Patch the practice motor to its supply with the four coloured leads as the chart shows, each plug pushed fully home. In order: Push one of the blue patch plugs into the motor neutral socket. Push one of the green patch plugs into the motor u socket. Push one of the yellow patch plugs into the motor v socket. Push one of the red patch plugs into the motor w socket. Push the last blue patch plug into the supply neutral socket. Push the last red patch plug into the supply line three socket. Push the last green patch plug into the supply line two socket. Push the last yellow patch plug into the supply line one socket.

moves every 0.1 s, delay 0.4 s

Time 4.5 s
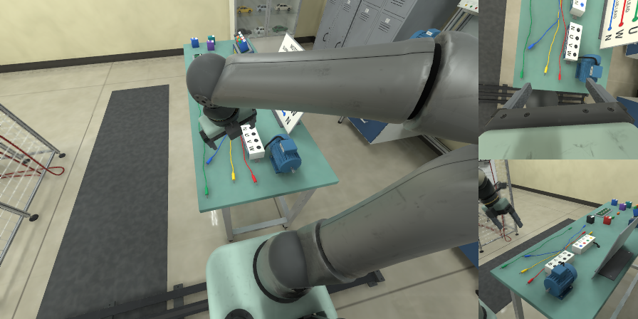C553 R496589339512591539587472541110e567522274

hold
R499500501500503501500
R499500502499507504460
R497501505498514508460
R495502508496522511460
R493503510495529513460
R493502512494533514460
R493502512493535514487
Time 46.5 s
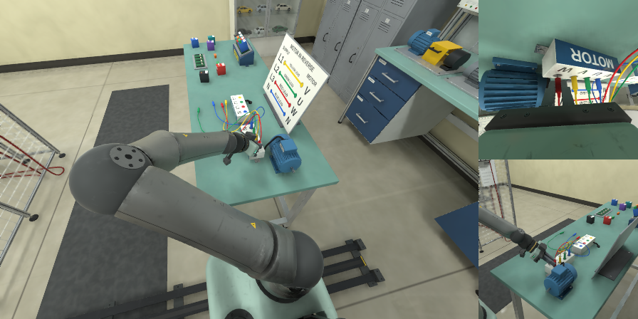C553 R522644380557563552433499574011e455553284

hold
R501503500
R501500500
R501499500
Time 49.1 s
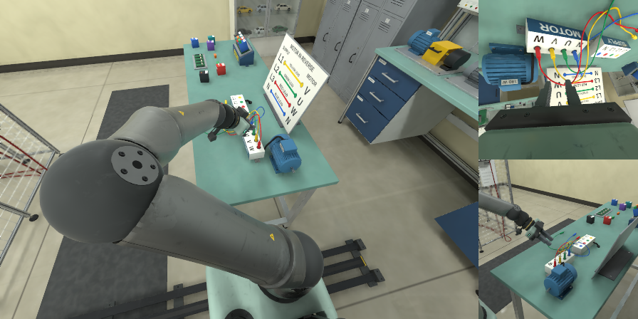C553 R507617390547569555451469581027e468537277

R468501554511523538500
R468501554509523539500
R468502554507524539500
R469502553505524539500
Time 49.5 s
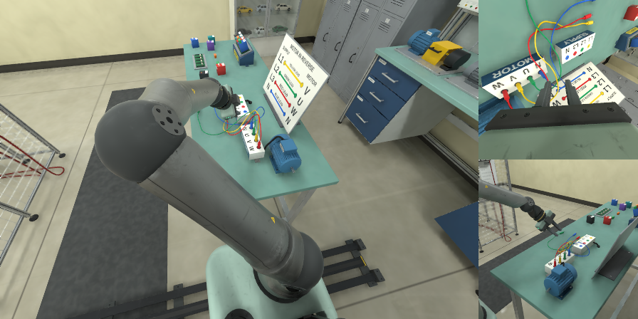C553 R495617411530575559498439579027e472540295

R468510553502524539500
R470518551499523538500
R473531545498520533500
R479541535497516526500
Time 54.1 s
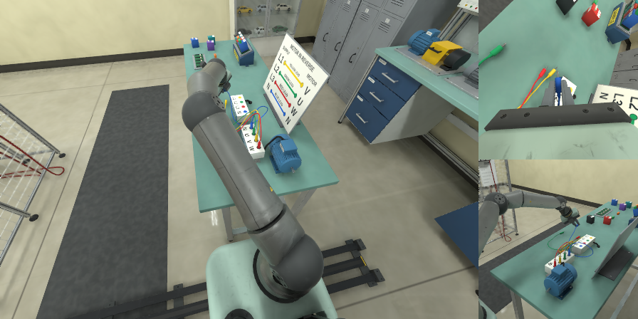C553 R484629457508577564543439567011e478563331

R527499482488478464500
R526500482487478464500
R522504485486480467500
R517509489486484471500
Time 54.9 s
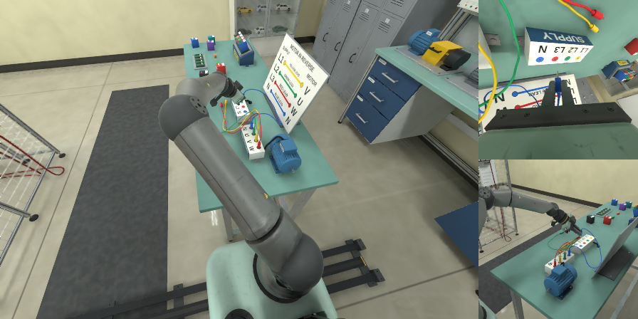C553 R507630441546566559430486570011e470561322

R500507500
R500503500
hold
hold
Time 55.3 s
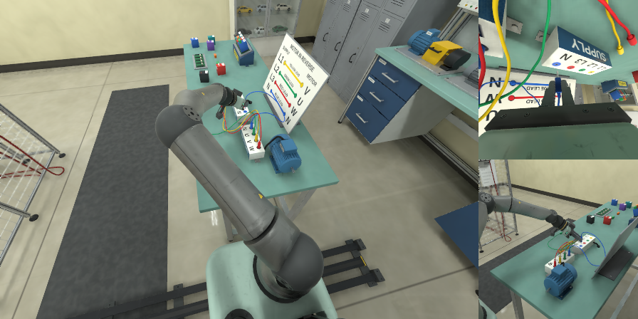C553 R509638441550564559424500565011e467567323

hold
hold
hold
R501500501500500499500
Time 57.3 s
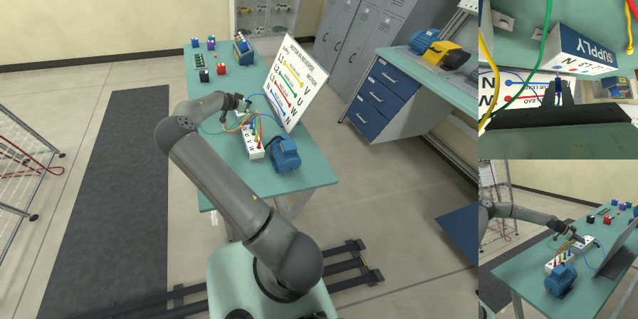C553 R511641444554556563424500565011e463574324

R500505500
R500506500
R500507500
hold
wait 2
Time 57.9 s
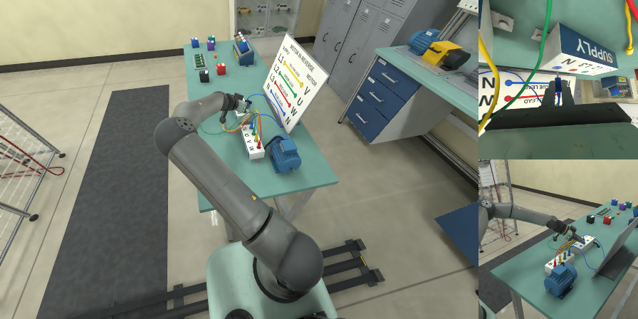C553 R511641444554555563424500565011e463575324

hold
R500505500
R500504500
R500502500
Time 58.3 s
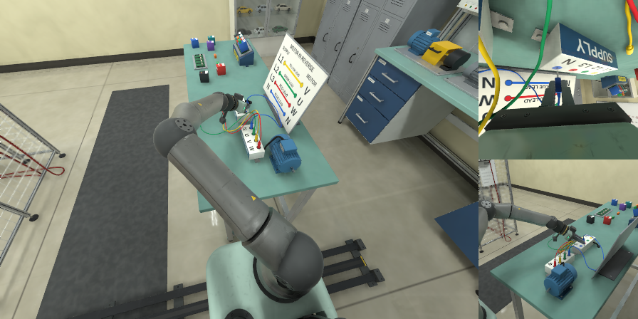C553 R511641444554555564424500565011e462575324

R500501500
R500500500
hold
hold
R498500498
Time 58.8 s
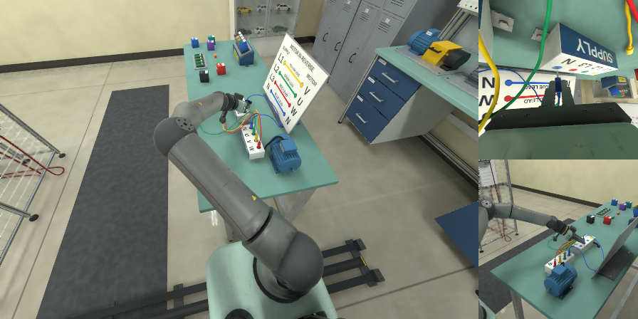C553 R511641444554556563424500565011e463574324

R496500496
R495500494
R495499494
R494499494
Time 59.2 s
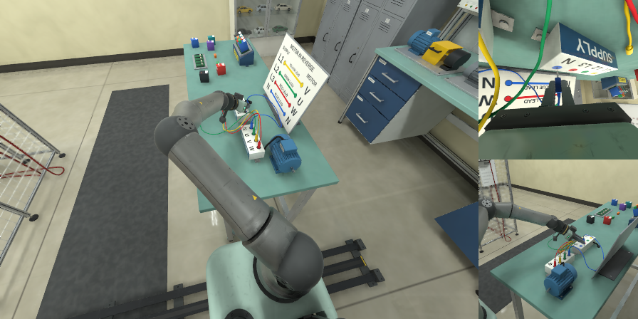C553 R511641443553556563424500565011e463574324

R495500495
R498502497
R500503500
R500503500
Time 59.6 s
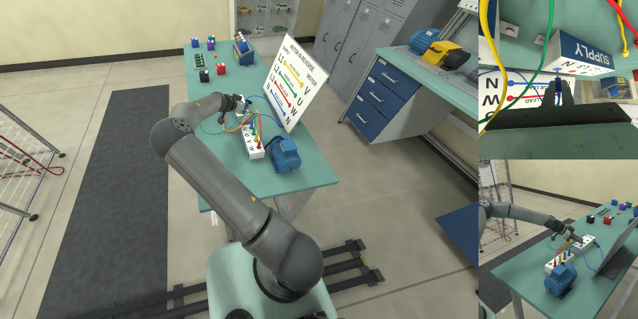C553 R509640441553556563424500565011e461574321

R500503500
hold
hold
hold
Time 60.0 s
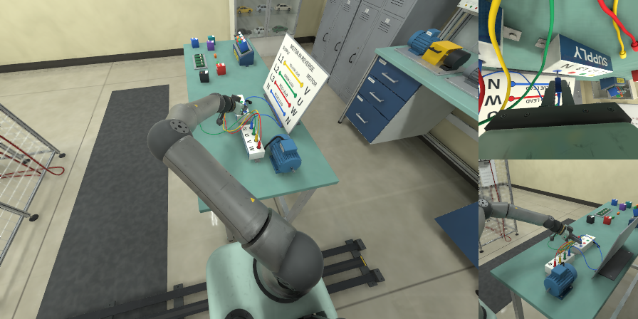C553 R508641440554556563424500565011e460574321

R501501501500500500508
hold
R501501502
R502501502
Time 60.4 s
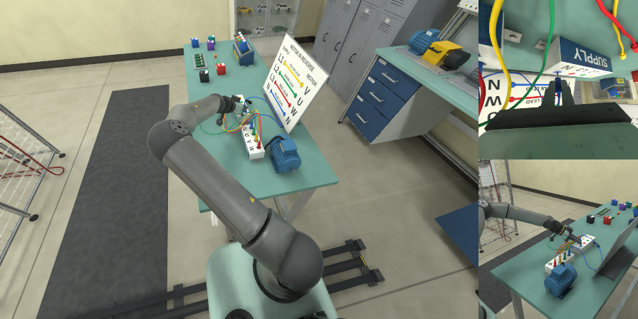C553 R508641440554557563424500565011e460574321

R502501503501500500508
R502501503
hold
hold
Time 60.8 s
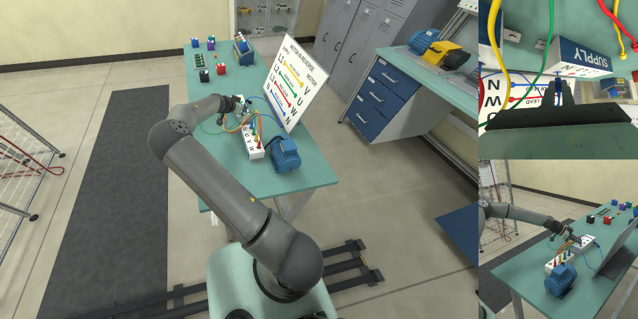C553 R508642441554557563424500565012e461574321

R500500500
hold
R500500500500500500490
hold
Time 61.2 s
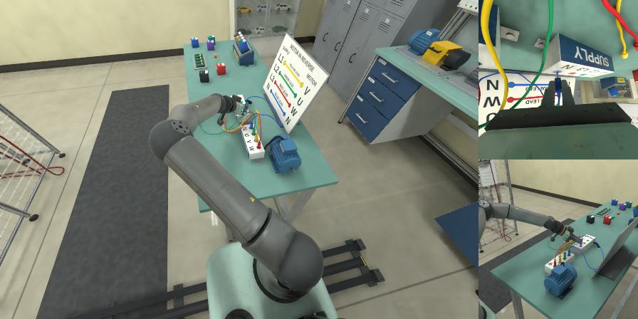C553 R509642441554556563424500565012e461575322

hold
R500501500
hold
R499504500
R499506500
R499507500
R500507500
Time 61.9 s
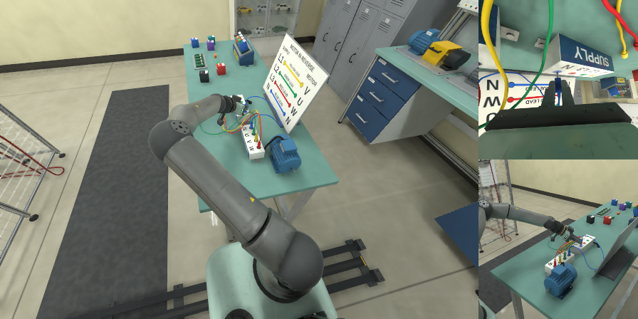C553 R509642441554556563424500565011e461575322

R500504500
hold
hold
R500503500499500500510
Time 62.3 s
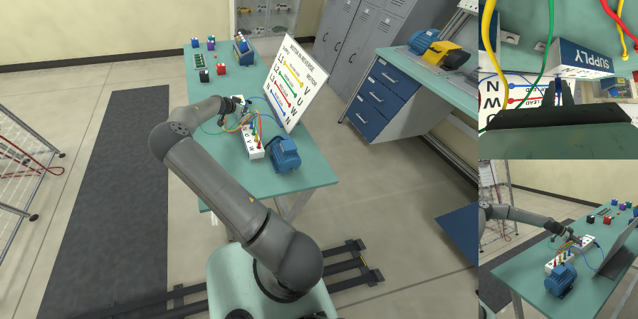C553 R509643441554555563424500565011e460576322

R500503500499500500505
hold
hold
R500500500499500502500
R500500500497501503500
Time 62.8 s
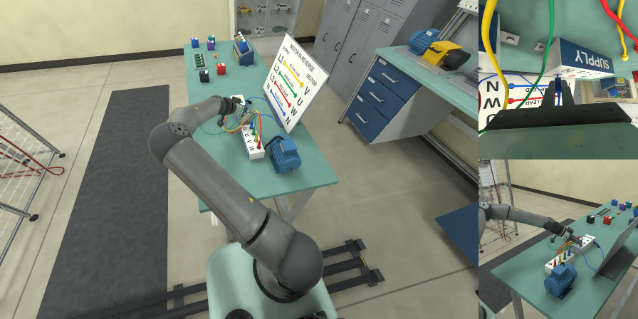C553 R509644441554556563424501565016e460577322

R500498500495501504500
R499498499495500505500
R500498499496500504500
hold
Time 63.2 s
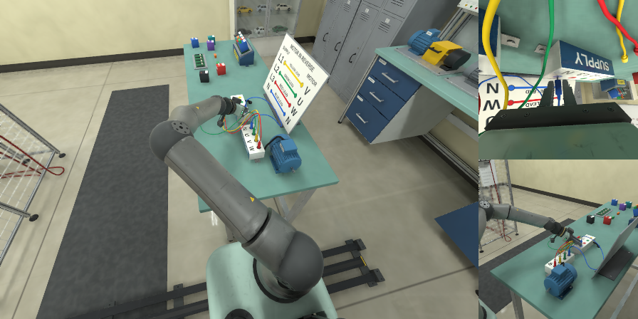C553 R509644441553558562424500565016e462575323

hold
hold
R500500500500500500484
hold
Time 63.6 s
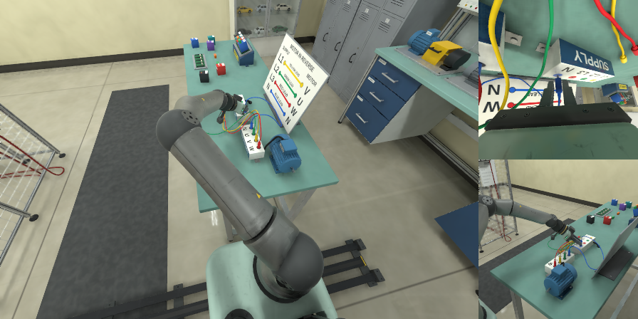C553 R509643440550564558424500565016e466569325

hold
hold
hold
hold
R500504500
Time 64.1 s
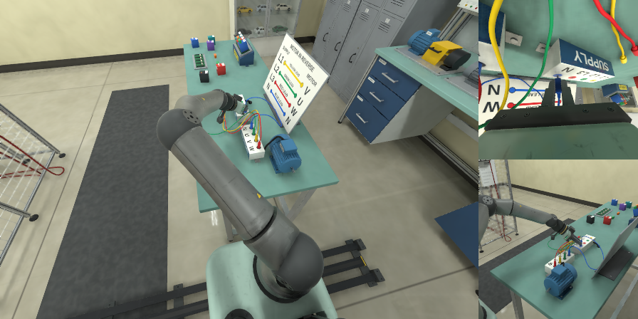C553 R509643441550564558424500565011e466569325

R500507500
R500510500
R500513500
R500513500
R500512501
hold
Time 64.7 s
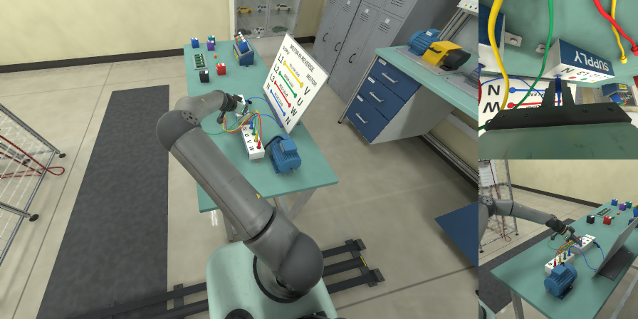C553 R508644441550563559424500565011e465570325

hold
R500505500
R500501500
R500500500
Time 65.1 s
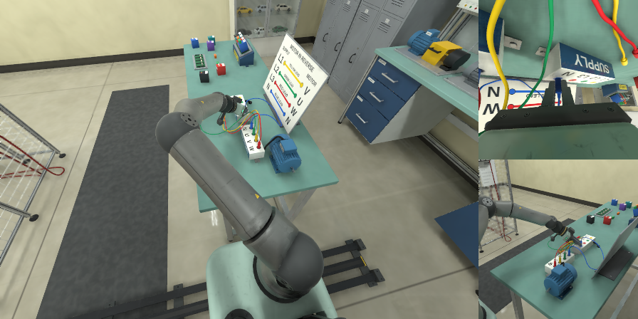C553 R508645441551563559424500565011e465572325

hold
hold
R500500500500500500510
hold
hold
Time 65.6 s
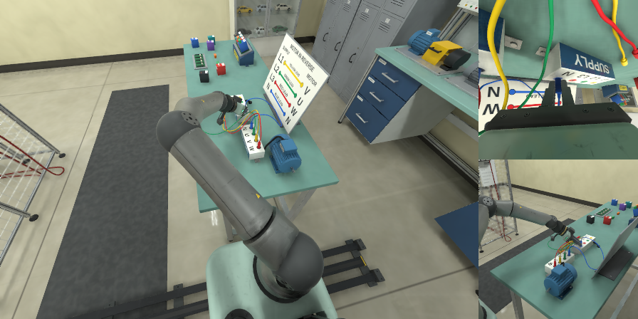C553 R508645440550564558424500565011e466570325

hold
hold
hold
R497495496
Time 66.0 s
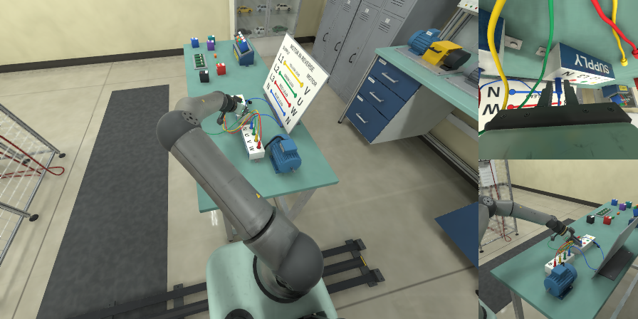C553 R508645440550564558424500565021e466571325

R493489491
R489481487
R488475487
R491468492501501501500
R495467499502502504500
R494477505505506510500
